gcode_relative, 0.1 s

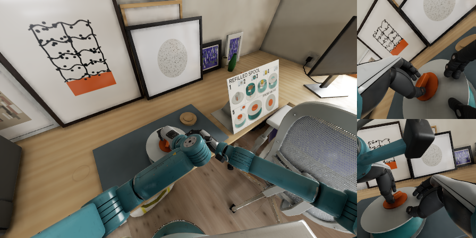R 444 -88 91, 16 83 -53, 98 -5 20, 34, tips 16 22 124, 21 71 126, 4 71 125. L 455 -4 104, 25 17 -95, -78 -55 -30, 31, tips 14 -24 124, 21 -70 125, 4 -70 125. Base. Camera 146 -10 583, 67 -9 -74, -13 -99 0

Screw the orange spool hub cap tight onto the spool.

T1 G91 G1 X0.0 Y0.0 Z0.0 A0.0 B0.0 C0.0 S42.3
T2 G91 G1 X1.0 Y0.8 Z-2.6 A-2.8 B3.8 C0.0 S30.9
